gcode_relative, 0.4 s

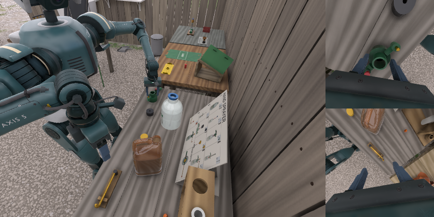R 359 -333 338, 0 1 -100, 86 -50 -1, 73. L 323 308 54, -1 -1 -100, -94 -33 1, 60. Base. Camera 594 -553 746, -16 72 -68, 97 25 3

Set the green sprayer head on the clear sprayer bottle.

T2 G91 G1 X0.3 Y-0.1 Z-3.5
